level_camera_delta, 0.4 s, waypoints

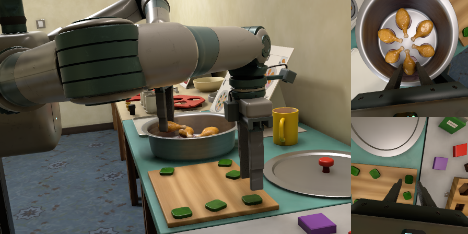R 127 326 778, 0 100 0, 15 0 -99, 52. L -49 322 1216, 0 100 1, -35 1 -94, 44. Base. Camera 391, -2 24 97, 100 7 0

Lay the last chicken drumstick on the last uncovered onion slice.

R500500501500500500500 L497534495499497500496
